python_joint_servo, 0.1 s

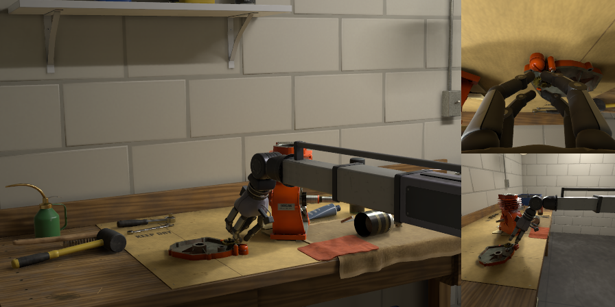R joints 39 169 176 2 -59 -94, 796 -592 56, 43 -30 -85, 58 82 0, 7, tips 18 -12 146, 18 11 146, -18 12 147, -18 -12 147. Torso joints 800. Camera 245 1074 531, 32 -94 -14, -95 -32 -2
arm.servo_j([0.680, 0.169, 0.176, 0.042, -1.022, -1.647])
arm.gripper.move(0.007)
arm.move_thumb(0.018, -0.012, 0.146)
arm.move_index(0.018, 0.011, 0.146)
arm.move_middle(-0.018, 0.012, 0.147)
arm.move_ring(-0.018, -0.012, 0.147)
torso.move(0.800)

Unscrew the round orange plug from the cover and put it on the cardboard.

arm.servo_j([0.621, 0.173, 0.180, -0.249, -1.074, -1.079])
arm.move_index(0.018, 0.012, 0.146)
